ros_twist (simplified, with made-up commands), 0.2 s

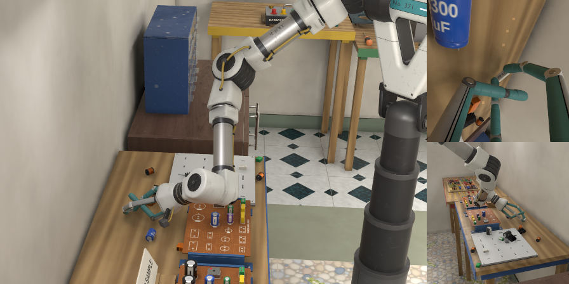R 582 -460 3, 21 -79 -57, 15 -55 82, 39, tips 0 46 164, 15 9 197, -14 2 196. Base. Camera 1498 843 1033, -61 -65 -45, -74 67 2

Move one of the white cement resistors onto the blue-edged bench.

twist: {linear: {x: -0.004, y: -0.010, z: -0.027}, angular: {x: -0.42, y: 0.50, z: 0.13}}
gripper: {position: 0.024}
thumb: {thumb_x: 0.000, thumb_y: 0.000, thumb_z: 0.000}
index: {index_x: 0.000, index_y: 0.000, index_z: 0.000}
middle: {middle_x: 0.000, middle_y: 0.000, middle_z: 0.000}
cmd_vel: {linear: {x: 0.000, y: 0.000}, angular: {z: 0.00}}
